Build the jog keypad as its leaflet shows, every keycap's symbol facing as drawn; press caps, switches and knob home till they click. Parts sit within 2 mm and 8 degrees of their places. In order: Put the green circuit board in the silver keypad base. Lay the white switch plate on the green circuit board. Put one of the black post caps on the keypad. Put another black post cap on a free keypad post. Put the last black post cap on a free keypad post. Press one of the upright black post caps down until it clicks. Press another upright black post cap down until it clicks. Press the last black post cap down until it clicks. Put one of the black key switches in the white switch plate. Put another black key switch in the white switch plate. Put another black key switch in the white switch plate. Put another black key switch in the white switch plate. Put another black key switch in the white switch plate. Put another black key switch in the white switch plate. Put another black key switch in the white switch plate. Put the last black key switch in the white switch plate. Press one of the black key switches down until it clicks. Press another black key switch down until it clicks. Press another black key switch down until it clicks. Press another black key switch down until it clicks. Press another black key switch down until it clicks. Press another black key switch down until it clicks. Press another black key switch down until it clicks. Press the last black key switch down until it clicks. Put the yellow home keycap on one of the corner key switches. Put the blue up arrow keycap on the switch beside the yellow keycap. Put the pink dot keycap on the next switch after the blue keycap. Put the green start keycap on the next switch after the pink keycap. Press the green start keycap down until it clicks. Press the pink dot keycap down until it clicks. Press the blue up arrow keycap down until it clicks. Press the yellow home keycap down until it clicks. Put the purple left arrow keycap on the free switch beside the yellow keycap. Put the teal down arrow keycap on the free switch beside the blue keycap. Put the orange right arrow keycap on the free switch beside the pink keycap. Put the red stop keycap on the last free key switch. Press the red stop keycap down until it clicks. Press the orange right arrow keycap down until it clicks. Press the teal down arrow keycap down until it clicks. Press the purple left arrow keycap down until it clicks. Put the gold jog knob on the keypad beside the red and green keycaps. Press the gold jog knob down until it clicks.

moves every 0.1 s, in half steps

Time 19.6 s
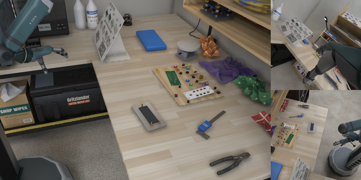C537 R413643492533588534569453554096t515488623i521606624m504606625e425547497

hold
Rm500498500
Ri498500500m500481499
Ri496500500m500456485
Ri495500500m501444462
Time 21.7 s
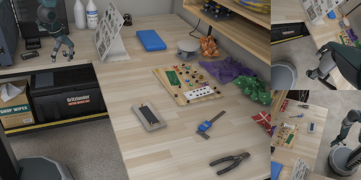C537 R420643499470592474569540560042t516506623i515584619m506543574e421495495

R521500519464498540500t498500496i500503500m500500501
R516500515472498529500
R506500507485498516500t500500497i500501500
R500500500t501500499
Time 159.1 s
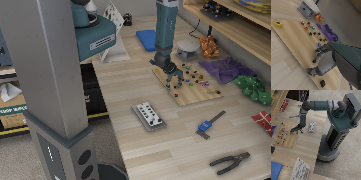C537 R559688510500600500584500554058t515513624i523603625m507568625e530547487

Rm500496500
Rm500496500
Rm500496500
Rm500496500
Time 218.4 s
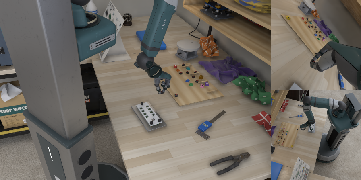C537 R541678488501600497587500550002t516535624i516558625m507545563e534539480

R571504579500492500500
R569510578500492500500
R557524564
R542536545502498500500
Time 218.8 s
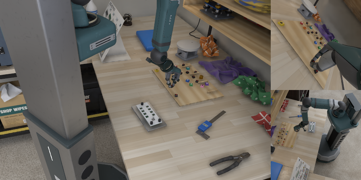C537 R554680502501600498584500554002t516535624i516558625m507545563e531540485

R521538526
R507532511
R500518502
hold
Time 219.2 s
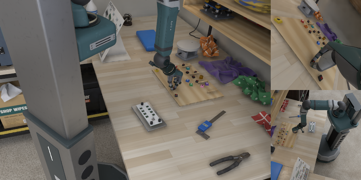C537 R558687507501600498584500554002t516534624i516558625m507545563e531546486

R500502498500500500500
hold
Rt500507498i501492497
Rt500502499i500497499
R500502500t500499500i500501500
Rt500497500i500503500
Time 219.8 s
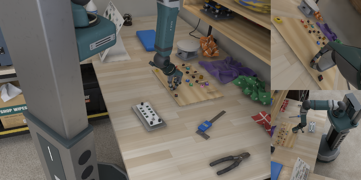C537 R558687507501600498584500554004t515533624i516559625m507545563e531547486

Rt500495500i500505500
Rt500490500i499512500m500500502
Ri499513500m500499507
Rt500495500i499512500m500499505
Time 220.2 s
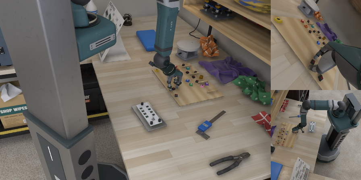C537 R558687506501600498584500554018t515524624i515570625m507544567e531547486

Ri500508500m499500506
Ri500504500m499500506
Ri500501500
Ri500499500
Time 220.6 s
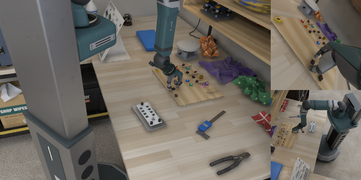C537 R558687506501600498584500554020t515524624i515575625m506544574e531547486

Ri500498500
Ri500497500
Ri500496500
Ri500496500
Ri500496501
Ri500496501
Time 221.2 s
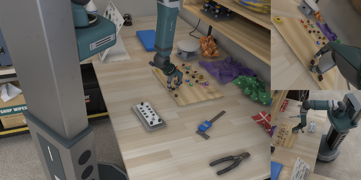C537 R558687507501600498584500554019t515524624i515571626m506544574e531547486

hold
hold
Ri500497499
R498500499
R500498498
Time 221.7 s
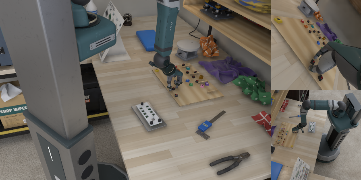C537 R558687506501600498584500554017t515524624i515568625m506544574e531547486

R500490500
R501482498i500501500
R501472489500502500500i500502500
R502470481500504500500
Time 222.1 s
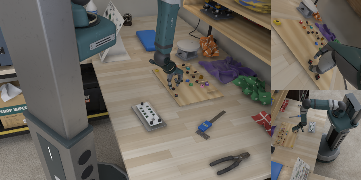C537 R558683505501600498584500554017t515524624i516569625m506544574e531543485

R500480484
hold
hold
hold
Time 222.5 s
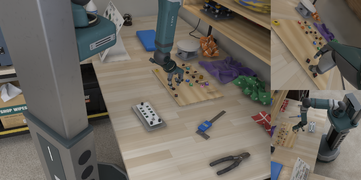C537 R558681504501600498585500553018t515524624i516570625m506544574e532541484

R502500501
R503500503500498500500
R501500504
hold
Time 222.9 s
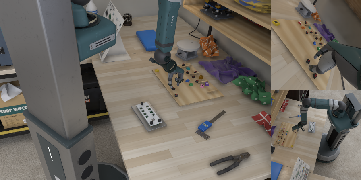C537 R558682504501600498584500554018t515524624i516570625m506544574e532541484

hold
hold
R500514510500498500500
R501526520
R500532516
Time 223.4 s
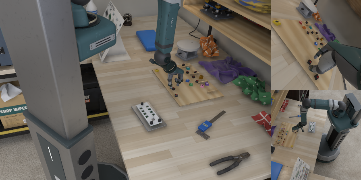C537 R559684506501600498584500554018t515524624i516570625m506544574e531543485

R499526506500500500500
R500514500
R500504500
hold
R500502500500500500500
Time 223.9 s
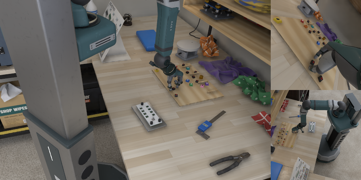C537 R559687507501600498584500554018t515524624i516569625m506544574e531547486

Rt500504500i500496500
hold
R500504500
Rt500503501i500495500
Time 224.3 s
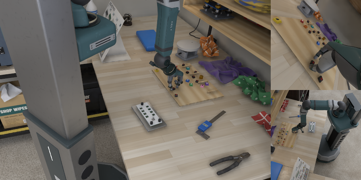C537 R559687507501600499584500554013t515527624i515567625m506544574e531547486

Rt500503501i500495500
Rt500503500i500495500
Rt499505500i500493500
Rt500506500i501493500
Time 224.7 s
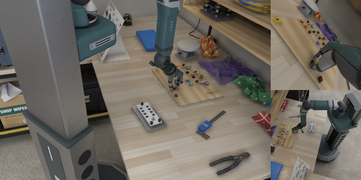C537 R559687507502600499584499554007t515531625i515564626m506544574e531547486

Rt500505500i501492500
R497504497t500505500i501491499
R495502497t500505500i501490499
R498496499t500503499i501493498
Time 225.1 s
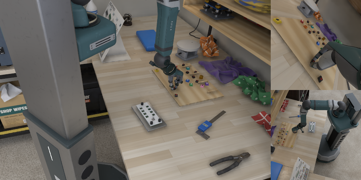C537 R559687507501600499584500554002t515534625i515559627m506544574e531547486

R498490499t501507498i502490497m500500499
R494474493t501512495i502488495m500500497
R483460481500502500500t502514495i502488496
R461460458500504500500m500500497
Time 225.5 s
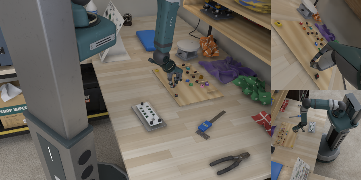C537 R556681504501600499584500554001t515535624i516558626m506544571e531541485

R438472433498506500500t501511496m500500497
R424484416498506500500m500500497
R421494412498508499500
R418500411500510500500t501512497m500500497
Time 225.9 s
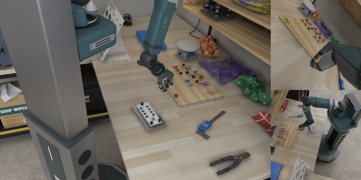C537 R541678488502600498587500550001t515535624i516558626m506544568e533538481

R418502409498512500500
R418504411498512500500
R424508416498514499500m500500497
R443514438500512500500
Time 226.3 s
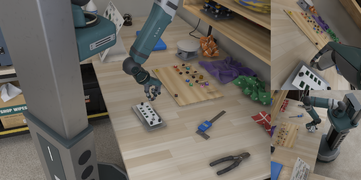C537 R525679471502600497591500541001t515535625i516558626m506544565e537546474

R466520463498508500500
R485518481t502511496m500501498
R491512490
R497506495500502500500
